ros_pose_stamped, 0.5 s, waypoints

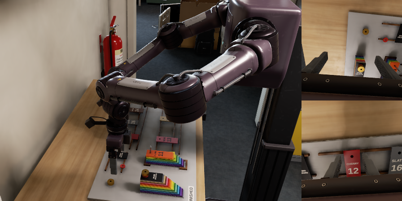R 547 -87 785, 0 0 -100, 2 -100 0, 48. L 466 267 934, 0 0 -100, 2 -100 0, 110. Base. Camera 262 1047 1632, 11 -86 -50, -99 -14 3
right_pose: {position: {x: 0.5469, y: -0.0874, z: 0.7847}, orientation: {x: 1.000, y: 0.011, z: 0.001, w: 0.001}}
right_gripper: {position: 0.0481}
left_pose: {position: {x: 0.4663, y: 0.2666, z: 0.9344}, orientation: {x: 1.000, y: 0.011, z: 0.001, w: 0.001}}
left_gripper: {position: 0.1100}
base: {forward: 0.0000, left: 0.0000, turn_left: 0.000}

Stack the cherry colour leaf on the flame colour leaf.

right_pose: {position: {x: 0.5461, y: -0.0873, z: 0.7711}, orientation: {x: 1.000, y: 0.006, z: -0.001, w: 0.001}}
left_pose: {position: {x: 0.4664, y: 0.2672, z: 0.9342}, orientation: {x: 1.000, y: 0.011, z: 0.001, w: 0.001}}
base: {forward: 0.0000, left: -0.0002, turn_left: 0.000}
